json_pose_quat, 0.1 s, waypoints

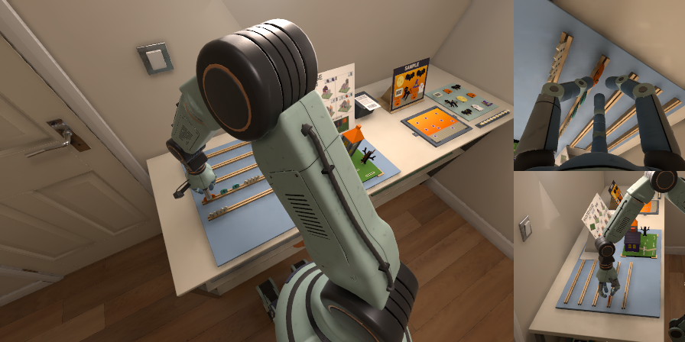R 432 183 76, 0 -1 -100, 100 0 0, 21, tips 0 -18 147, 16 10 146, -16 9 146. Base. Camera 37 178 709, 51 -26 -82, -45 -89 0
{"arm": {"position": [0.432, 0.183, 0.076], "rotation": [0.003, 0.709, 0.705, -0.001], "gripper": 0.021, "thumb": [0.000, -0.018, 0.147], "index": [0.016, 0.010, 0.146], "middle": [-0.016, 0.009, 0.146]}, "base": [0.000, 0.000, 0.000]}

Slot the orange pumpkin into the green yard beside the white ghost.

{"arm": {"position": [0.431, 0.184, 0.058], "rotation": [0.003, 0.709, 0.706, -0.001], "gripper": 0.012, "thumb": [0.000, -0.014, 0.147], "index": [0.012, 0.007, 0.146], "middle": [-0.012, 0.007, 0.146]}}
